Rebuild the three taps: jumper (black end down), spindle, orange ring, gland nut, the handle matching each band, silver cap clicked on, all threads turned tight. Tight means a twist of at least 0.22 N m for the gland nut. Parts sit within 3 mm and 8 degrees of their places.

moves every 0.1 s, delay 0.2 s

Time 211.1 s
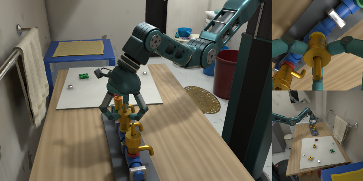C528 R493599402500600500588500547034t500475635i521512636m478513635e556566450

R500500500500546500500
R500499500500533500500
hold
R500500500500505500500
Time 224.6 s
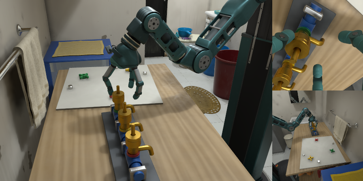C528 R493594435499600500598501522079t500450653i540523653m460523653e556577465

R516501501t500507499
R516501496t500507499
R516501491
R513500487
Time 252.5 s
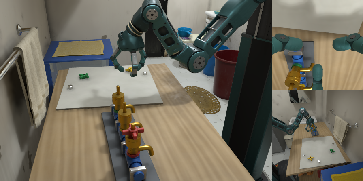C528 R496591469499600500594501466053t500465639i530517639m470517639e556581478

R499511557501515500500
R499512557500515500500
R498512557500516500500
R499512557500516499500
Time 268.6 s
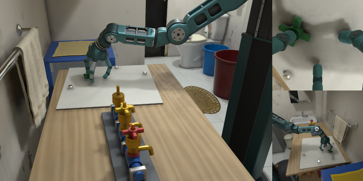C528 R453616515482598503577516439077t500452652i540523652m460523653e543561499

R526503503t500504500
R524503503
R521502502
R513495501
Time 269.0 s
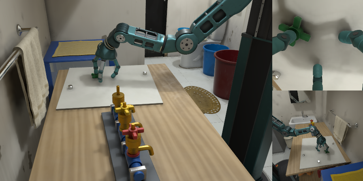C528 R463616516481598503577517439077t500452653i540523652m460523653e553571499

R506486500
R500479500
R500479500t500499500
R500487500
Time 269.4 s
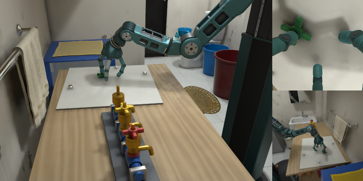C528 R469614517482598503577516438075t500455653i540523652m460523653e557574500

hold
hold
R500500500
R498500501t500503497i498499500m503498498
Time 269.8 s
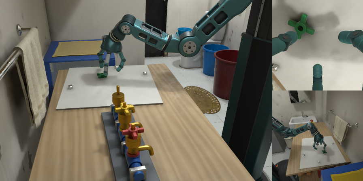C528 R468608517483598503577515438076t500454653i540523652m460523653e555573500

R488504507499502497500t500508491i493496493m507496491
R477508513499504494500t500510488i490494488m510494487
R471509515499505493500t500505493i495497493m504498493
R473509514499504494500t500503494i497498493m503498494
R483506509499503496500t500502500i499500500m501499500
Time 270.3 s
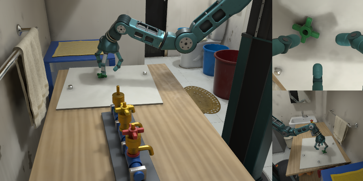C528 R463610520489599502576510436056t500464643i532518644m469518643e545563502

Rt500503502i494496499m506496498
Rt500499501i499500498m500500498
Rt500501499i498499499m501499499
R500500500t500505498i494496496m506497497
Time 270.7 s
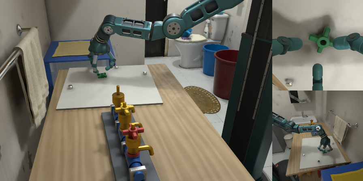C528 R457612523494600501574505433052t500466642i530517642m471517641e539555504

Rt500500498i501501499m499501500
R499505500
R499515500500502500500
R498522500500503501500t500504497i498499498m502499498
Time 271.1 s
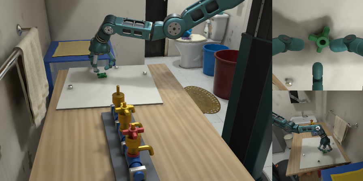C528 R457612523493600501574506433045t500468640i526515639m474515639e539555504

R499522499t500505497
R499516499
R500508500t500502499i497498499m502499499
R500502500i495497499m505497499
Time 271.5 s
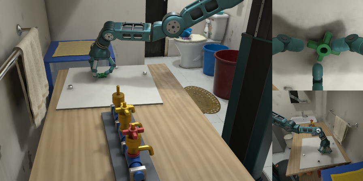C528 R456620523493600501572506431045t500469638i527515638m473515638e538553503

Ri499500500m502499500
Rt500499500i496498498m505497498
Rt500504498i491495494m509495494
Rt500506497i488493493m511493493
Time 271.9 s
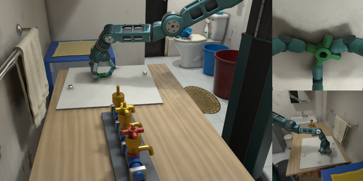C528 R456622523493600501572506431042t500470637i525514637m475514637e538553503

R501497498t500508496i487492492m512493492
R502489493500498500500i488493493m511493494
R505482482500496499500t500507497
R509479468500493499500i488492493m510494495
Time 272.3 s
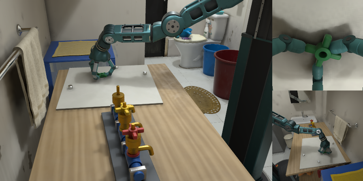C528 R456621523493600501572506431039t500471636i524514636m477513635e538553503

R513479457500491499500t500506498i489493494m509494496
R515479451500489500500t500507497i488492493m510494495
R515478450500489500500i488492493
R515478450500489499500i488492493
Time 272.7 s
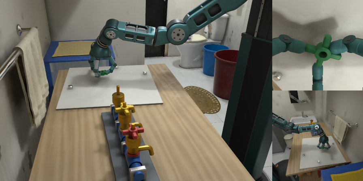C528 R460614512493600501578506438039t500471636i524514636m477513635e543561498

R514478451500489499500i488492493
R514479451500489499500
R514478451500489499500i488492493m510493495
R514478450500490499500i488492493m510493495
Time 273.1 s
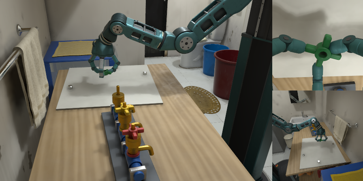C528 R466605491493600500587506451039t500471636i524514636m477513635e548566489

R515478450499490499500i488491493m510493495
R515478451499489500500t500506497i490492494m508494496
R514478451500489500500t500504498i492493496m506495497
R514479451500489499500i492493496m506495497
